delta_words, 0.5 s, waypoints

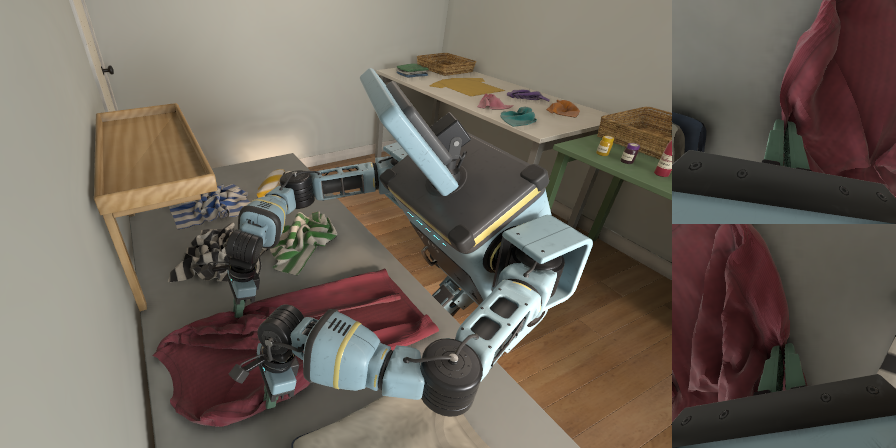R -261 792 759, -19 98 -9, -42 0 91, 6. L -140 791 500, -19 98 -8, -42 0 91, 4. Base. Camera 1611, 0 56 83, 100 0 0

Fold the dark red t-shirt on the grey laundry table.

R right 4 up 13 near 7 tipaway 0 open 1 L left 5 up 20 away 9 tipaway 0 open 2 B500500500
